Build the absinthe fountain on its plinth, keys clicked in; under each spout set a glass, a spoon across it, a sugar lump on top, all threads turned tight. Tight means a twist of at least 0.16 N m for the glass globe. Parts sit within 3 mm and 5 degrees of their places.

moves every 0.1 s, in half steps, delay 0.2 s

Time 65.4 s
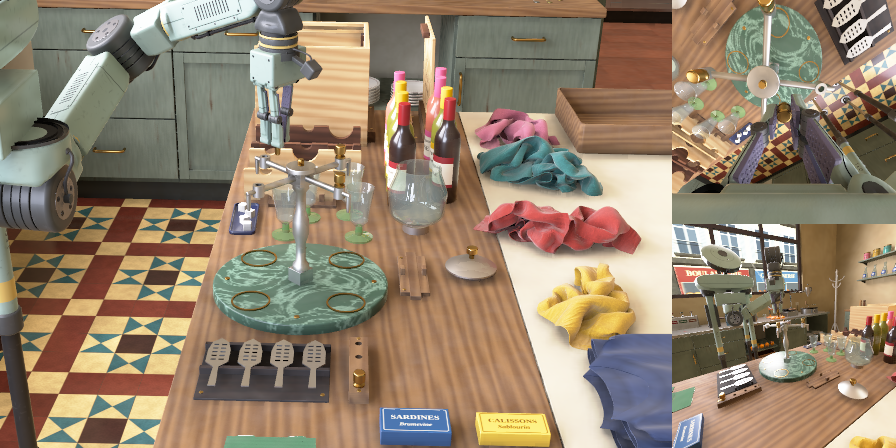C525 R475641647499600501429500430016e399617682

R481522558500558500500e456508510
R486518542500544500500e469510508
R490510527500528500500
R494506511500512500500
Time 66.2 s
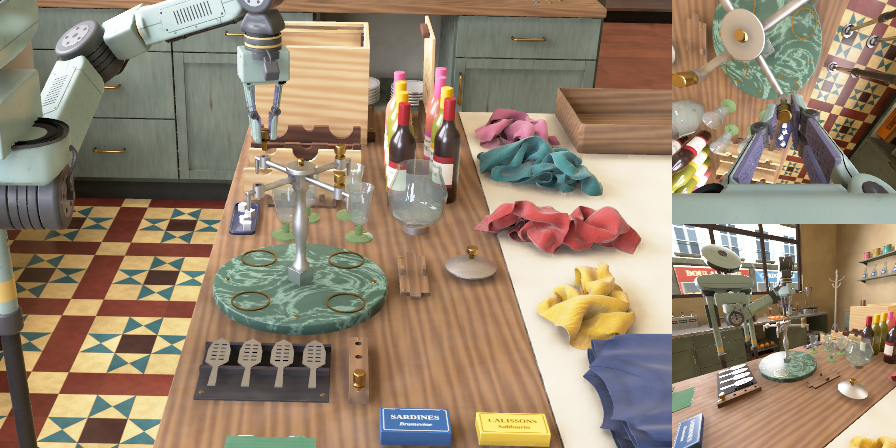C525 R469647663500600500403500474016e389620685

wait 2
R500508500500502500500
R498516500
R498522500
R500520500
R500512500
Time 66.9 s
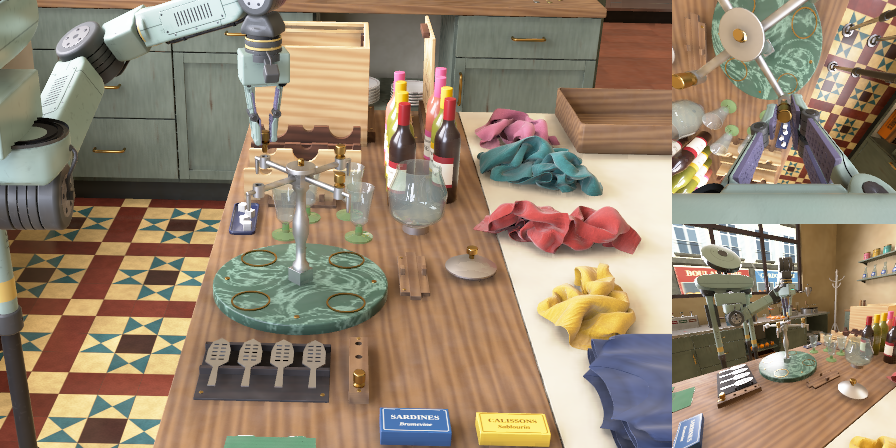C525 R469649663500600500403500475016e388621686

hold
hold
R500506500
R500510500
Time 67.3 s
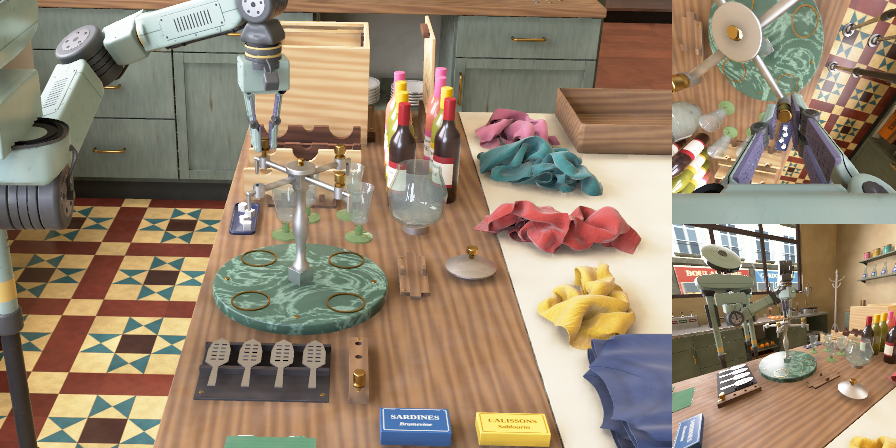C525 R469651663500600500403500475016e388622686

R500518500e492500501
R500520500e488492498
R500520500e486486496
R502518498e491486495
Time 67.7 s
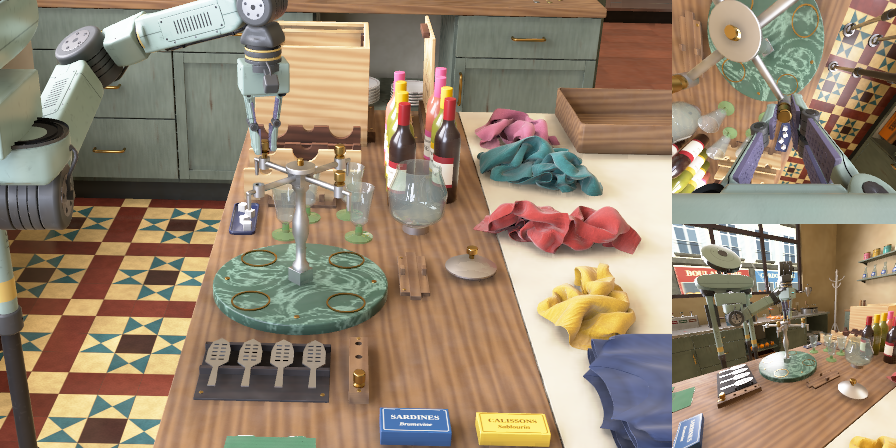C525 R469653663500600500403500475016e387622686

R502512498500500500500
hold
hold
R502506498
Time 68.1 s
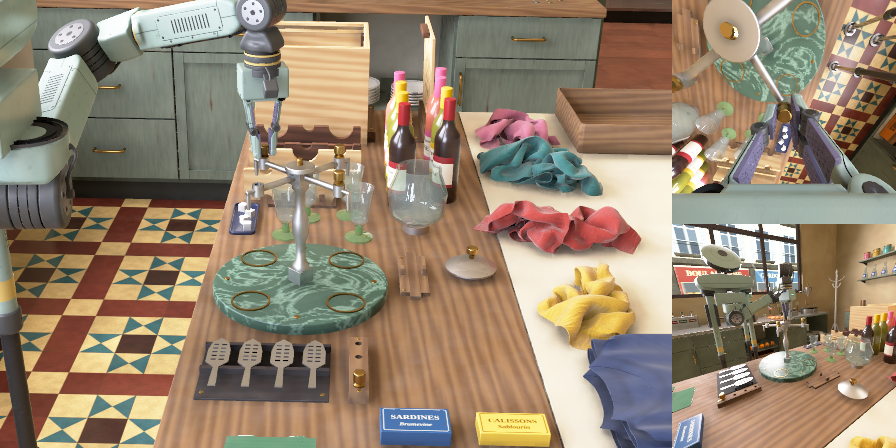C525 R469654663500600500403500475016e385619685

R502500498
R502494498
R500490500
R500490500
hold
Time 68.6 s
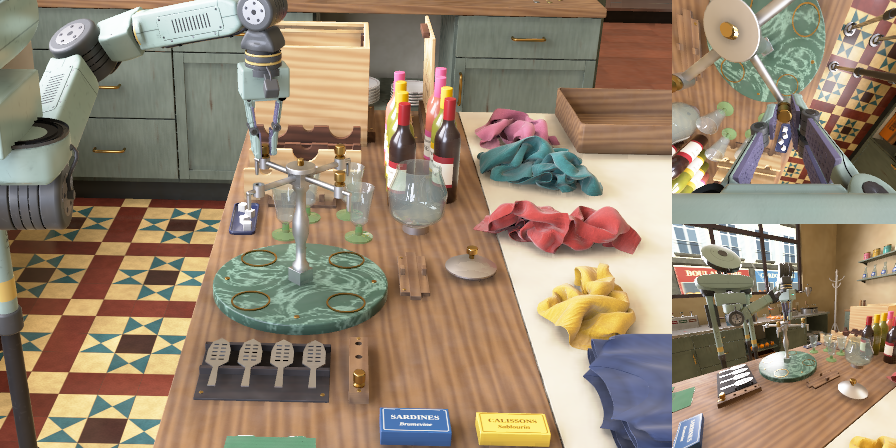C525 R469653663500600500403500475016e386619685

hold
hold
R500502500
R500506500500500500514
hold
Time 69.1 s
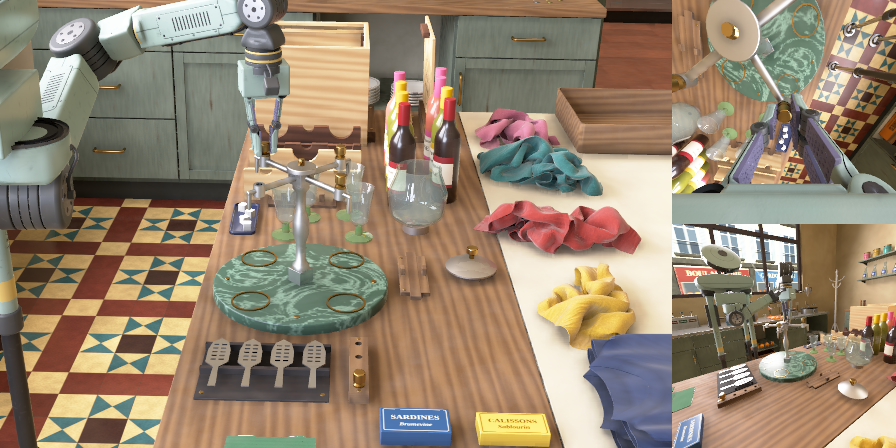C525 R469653663500600500403500475016e386619685

hold
hold
hold
hold
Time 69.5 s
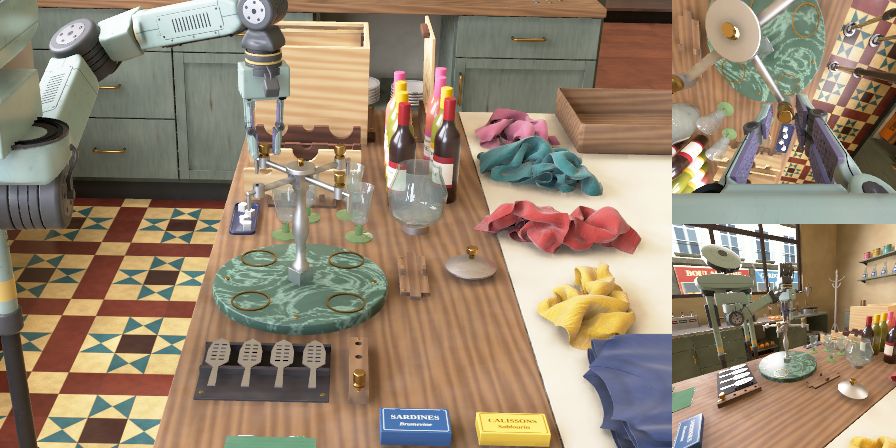C525 R469654663500600500403500475030e386619685

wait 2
R500486500
R500472500500502500500
R501462496498516500500
R504460488496530499500
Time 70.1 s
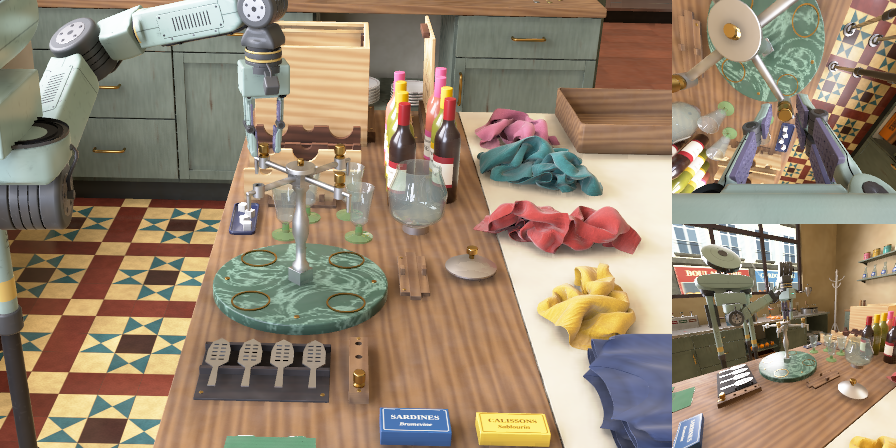C525 R469651663500600500403500475030e386618685

R517462466488540498500
R529470440480540499500
R541482413474526500500
R547494402474506500500
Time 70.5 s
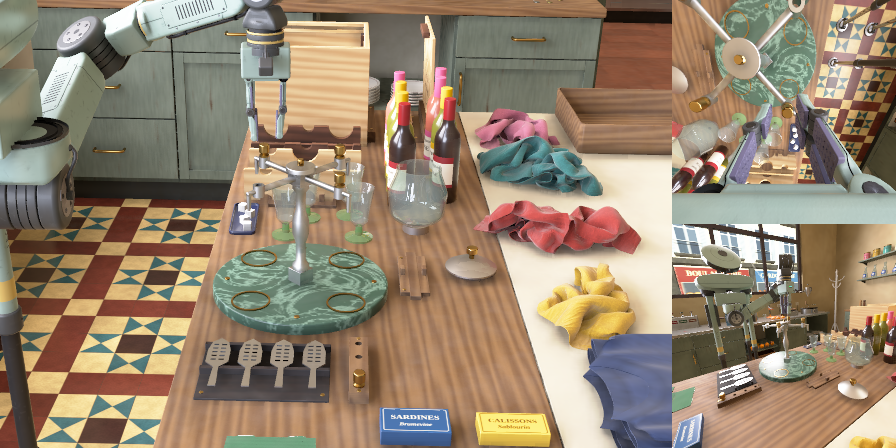C525 R472643656500600492400500500030e393619684

R548504396476488500500e550500489
R548512394480474499500
R548520394484464498500
R547526400490458499500
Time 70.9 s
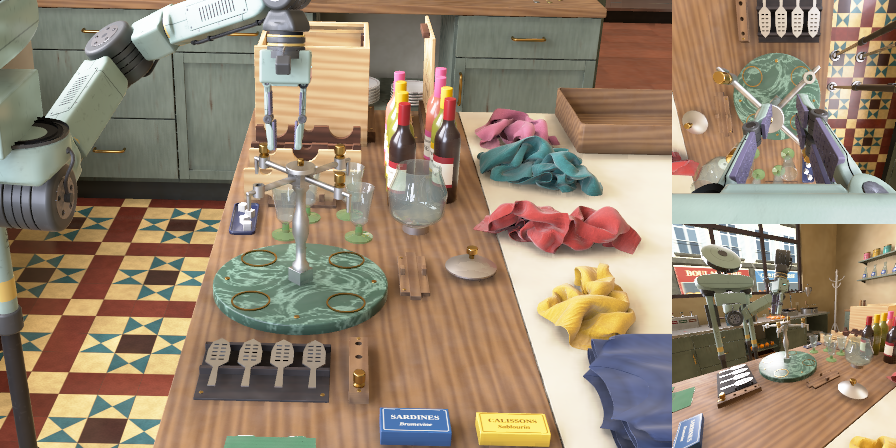C525 R482643635501597475400500496030e405619682

R547532402494452499500e546508489
R545536401498448498500e563524487
R545542401502442498500e572524480
R542544405506440501500e574506466
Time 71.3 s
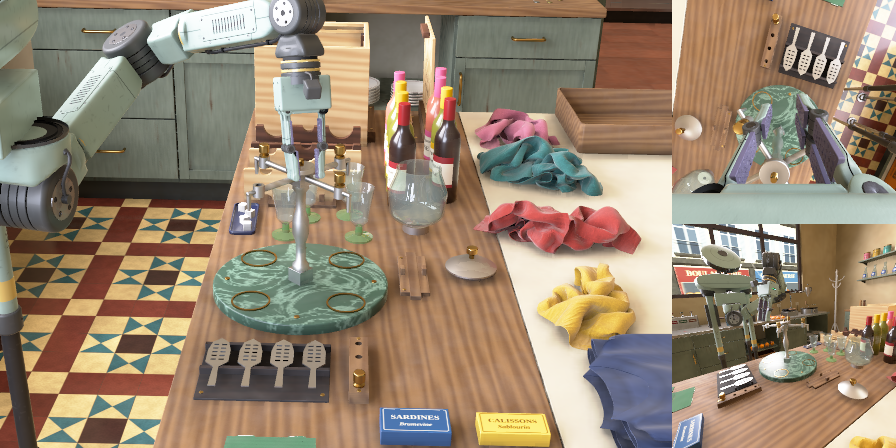C525 R492650614510596473407500464030e415620679

R540550407507436505500e581502455
R537554414509436507500e587506446
R534558422510434512500e586504436
R531558428510434514500e585508430
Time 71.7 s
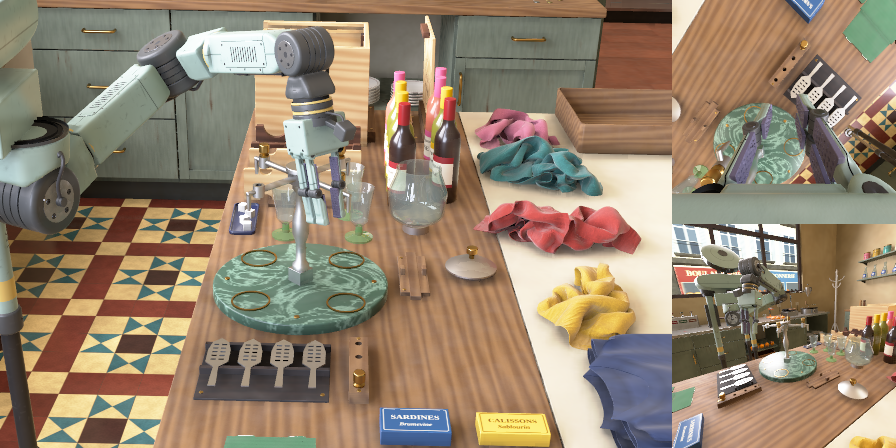C525 R500660594516598484431500427030e432621670

R529560429510434514500e581514427
R524562435508436515500e571514428
R521566438504436515500
R519568440502436514500
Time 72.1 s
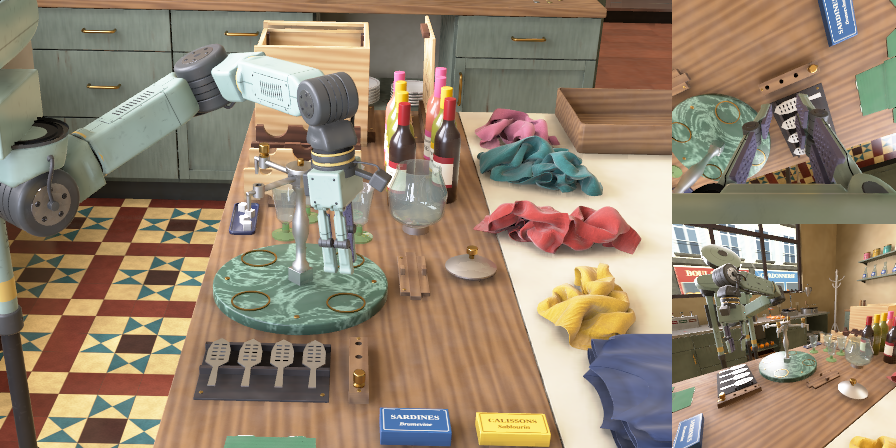C525 R506672579509600498472500404030e449623654

R518570444500436512500
R516572448499436510500
R515572456499436504500
R511566463500444500500
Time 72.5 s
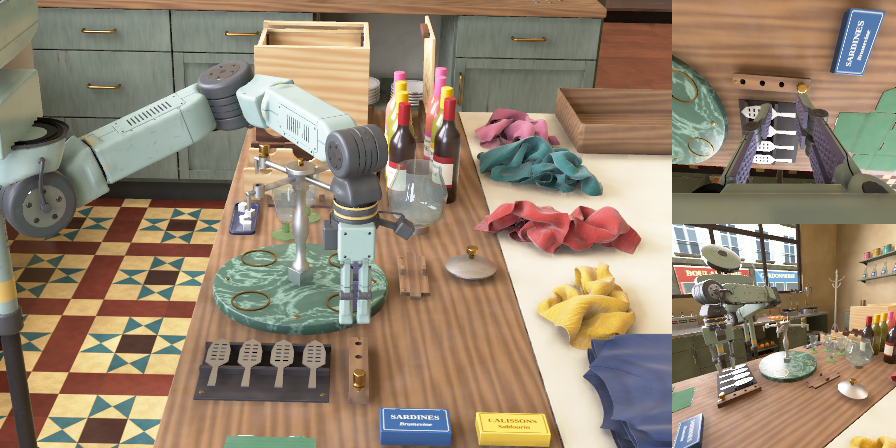C525 R510687567499600500518500402030e459627642

R508552475500458498500
R504530488499474496500
R501514496
R500502500500496498500
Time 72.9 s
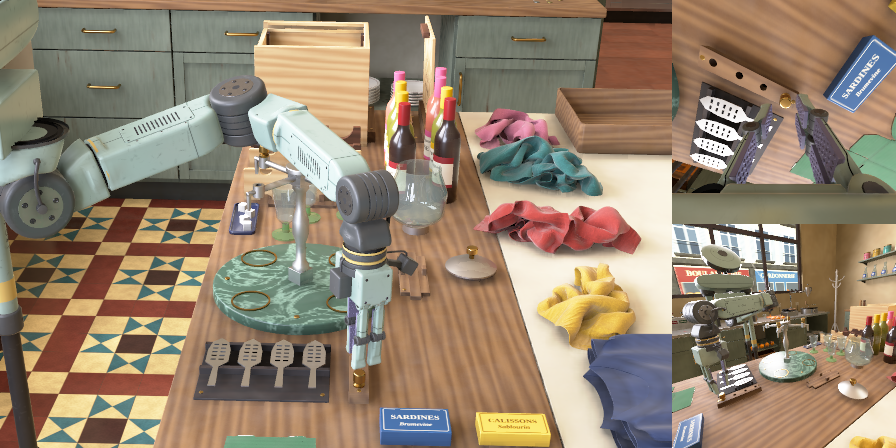C525 R512698562499600500548501412030e462630637

R500500500
hold
hold
hold
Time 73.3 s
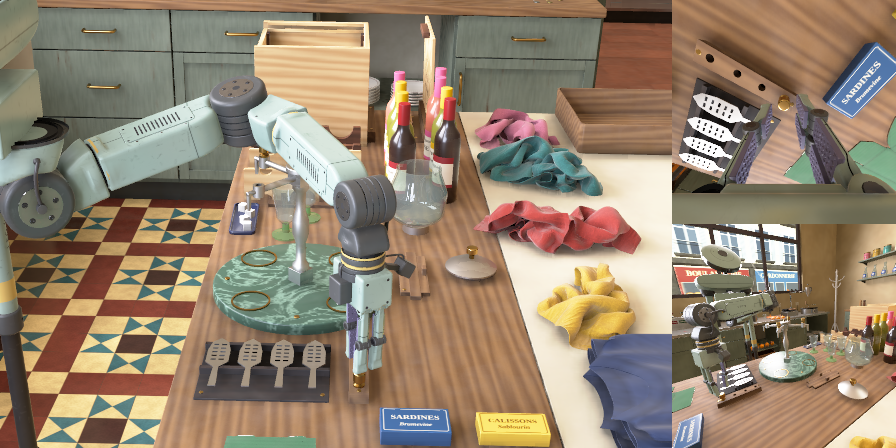C525 R512699562500600500550500413030e462630637

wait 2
R500516500
R500534500498500502500
R498544500
R500540500500500500500
R500524500
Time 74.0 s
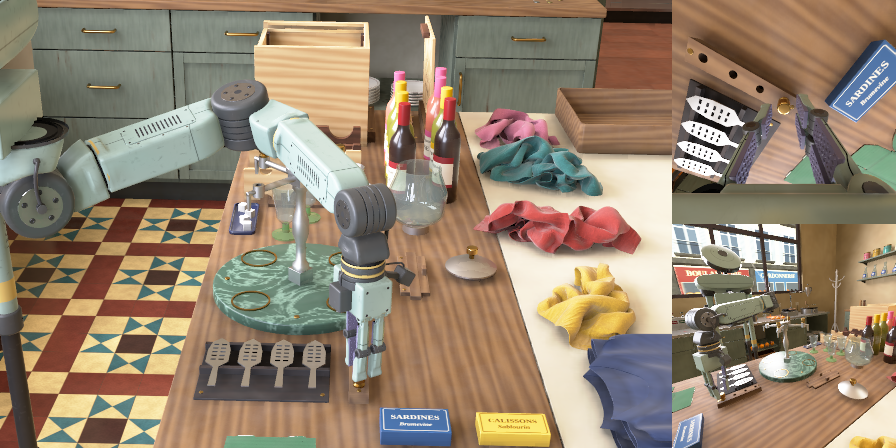C525 R512704562499600499550500413030e463633637

R500508498
hold
R500500500500500500470
hold
hold
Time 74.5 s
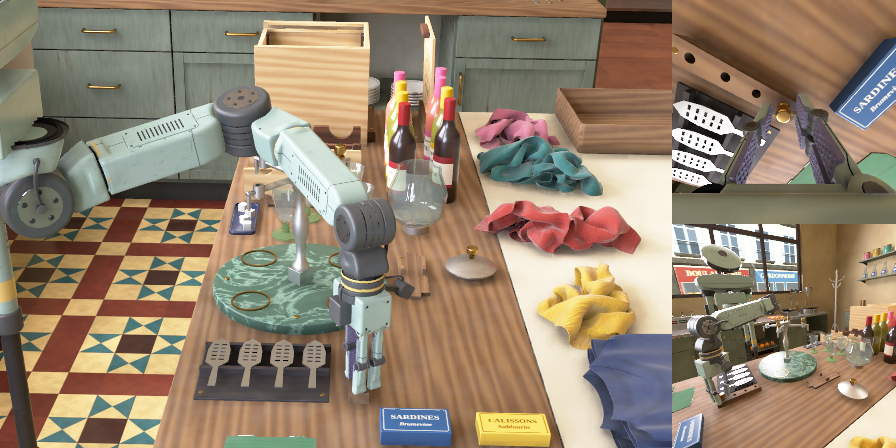C525 R512707562500600500550500413030e463634637

hold
hold
hold
hold
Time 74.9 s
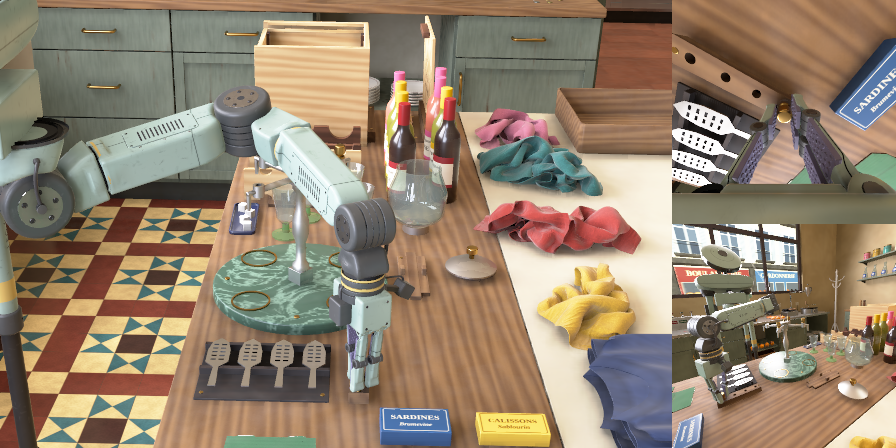C525 R512707562500600500550500413017e463634637

hold
hold
hold
R500486500
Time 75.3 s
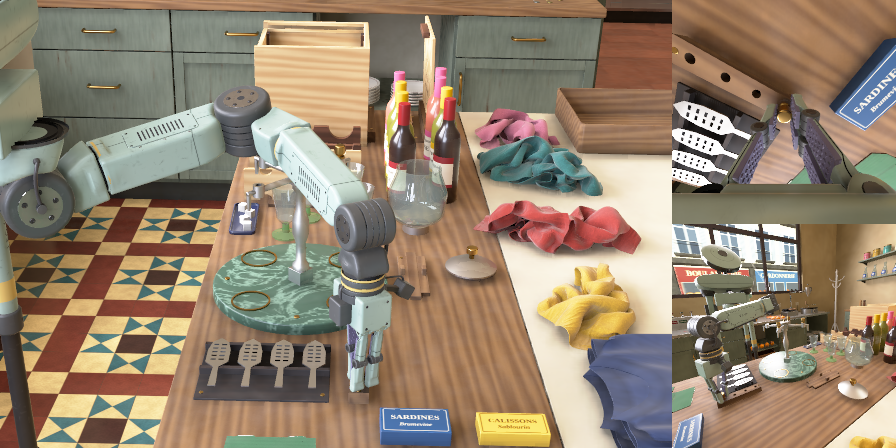C525 R512707562500600500550500413016e463634637

R500470500500502500500
R495444505500508500500
R490424513500516500500
R478412529500530500500
R465412545500544500500
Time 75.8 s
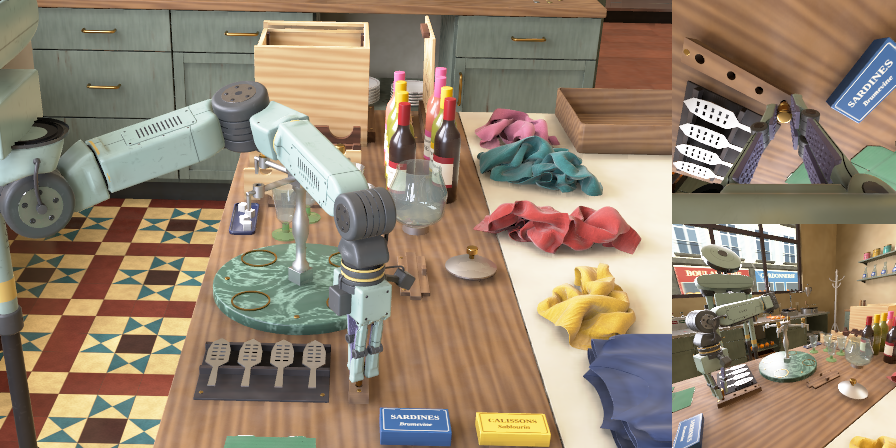C525 R511699562500600500546500411016e461629639

R457418556500550500500
R454424564502552500500
R451430570502554500500e450488563
R451434572502554502500
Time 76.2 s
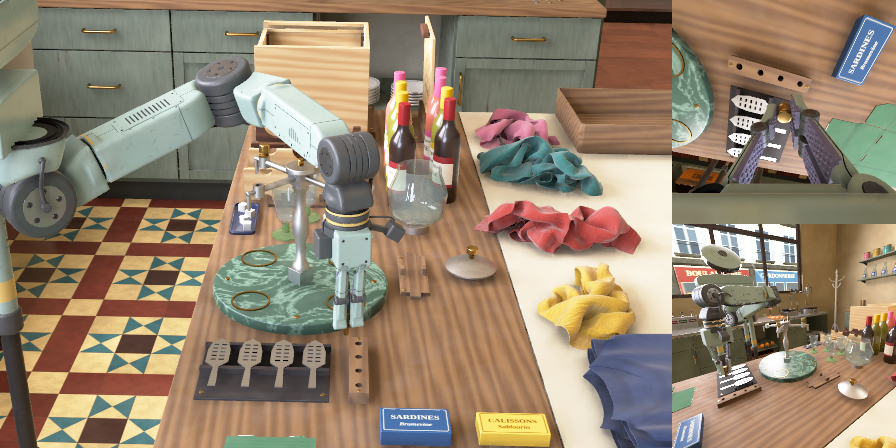C525 R504681572501600500516499401016e452622650

R451434576500556502500
R451436576502558502500
R450438578502560502500
R450442578502556502500
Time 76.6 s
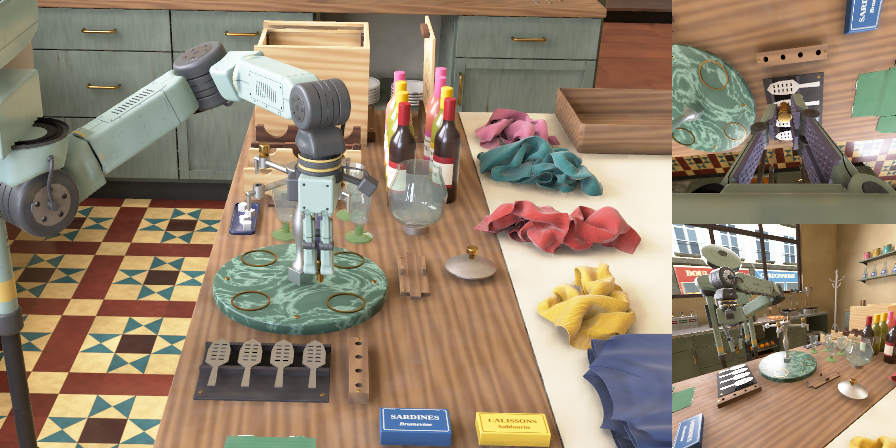C525 R493667587501600499477500403016e441621662

R450450582502548502500
R449456587502538502500e428500550
R448462589500530502500e416490546
R448466591500522502500e411492544
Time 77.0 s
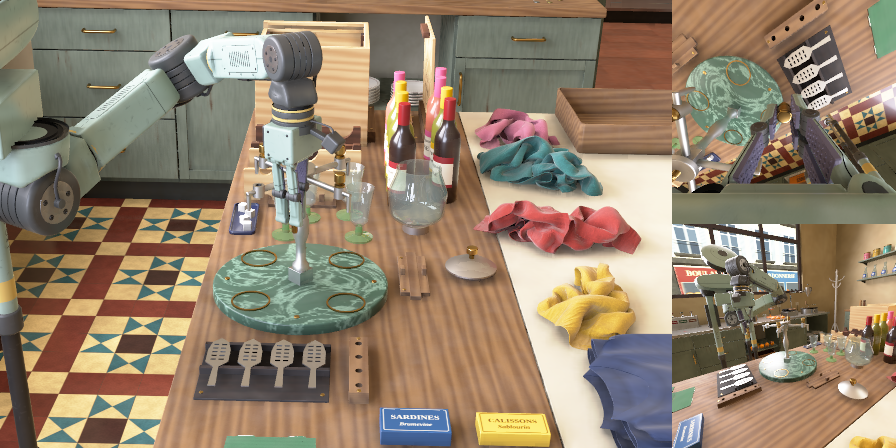C525 R483655604501600500443501418016e428622673

R453472586500516502500e410484533
R460476577500512502500e419488527
R471482558
R480490538502504500500
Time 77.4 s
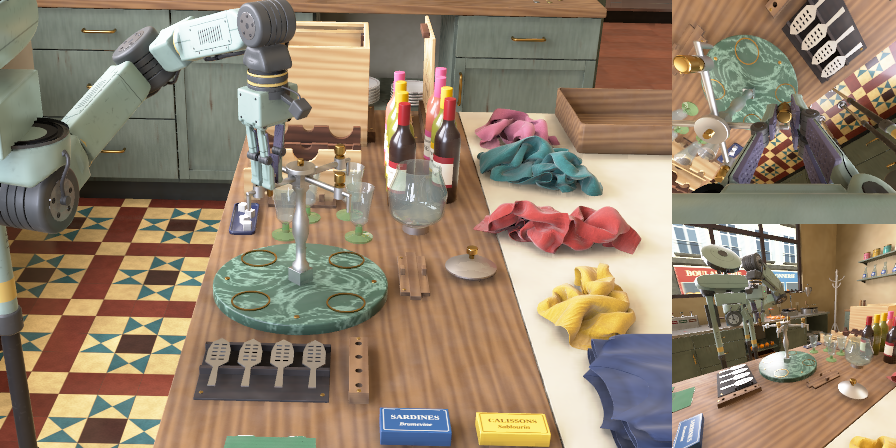C525 R473649622501600500431500428016e409619681

R491496517
hold
hold
hold
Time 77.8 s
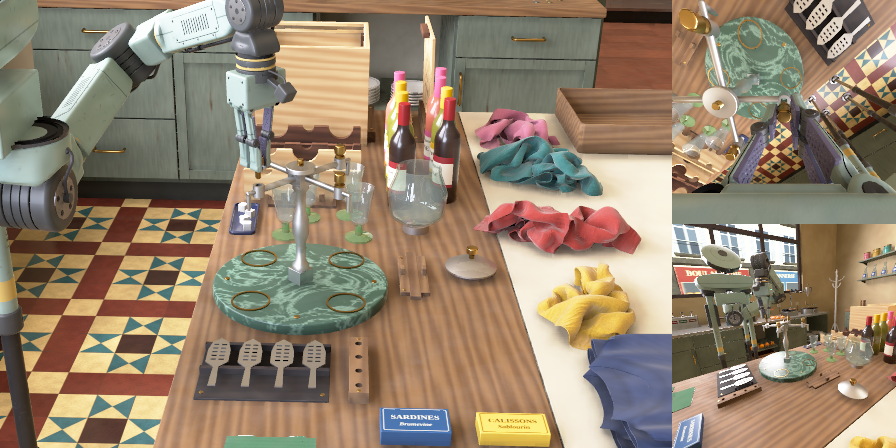C525 R469647629500600500429500430016e405620683

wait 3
R502508498e496496499
R502518498e490492499
R502522498498500502500e486490500
R500520500e486490500
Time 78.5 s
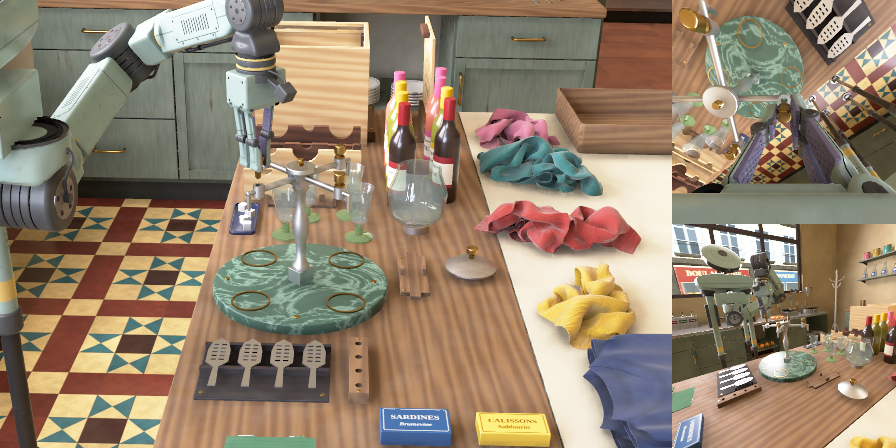C525 R469648629500600500429500430016e404619682

R500512500500500500500
hold
hold
hold
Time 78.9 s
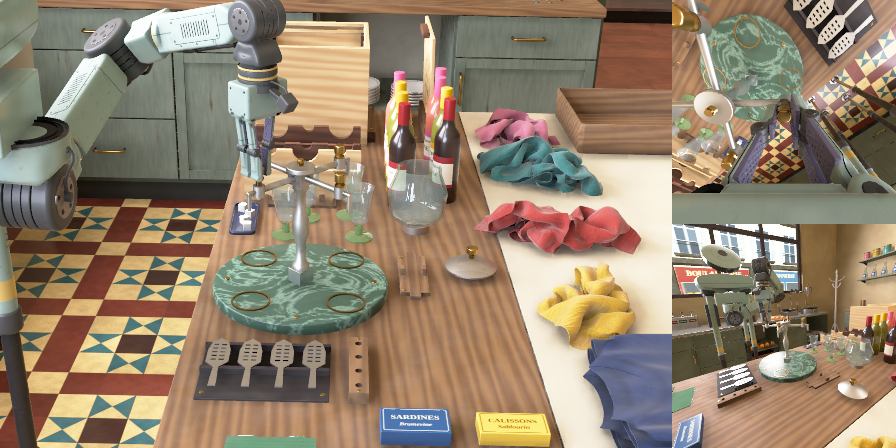C525 R469651629500600500429500430016e402618682

R500506500
R500510500
R500518500
R500520500
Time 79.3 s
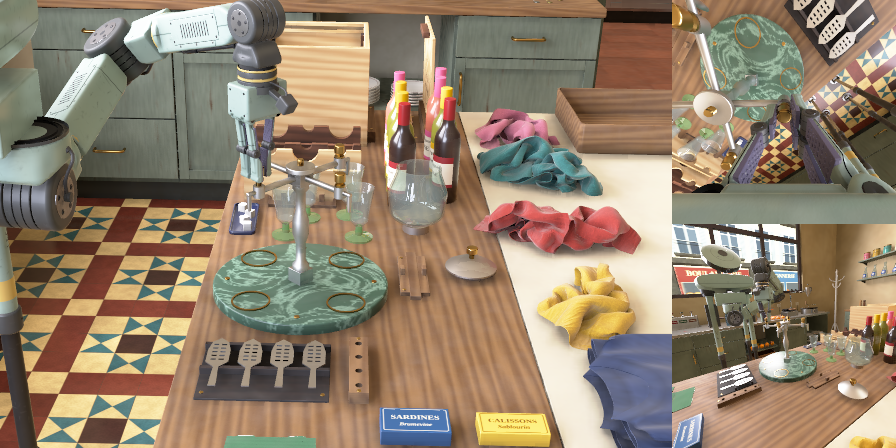C525 R469652629500600500429500430016e402618683

R500520500
R502518502
hold
R502512502
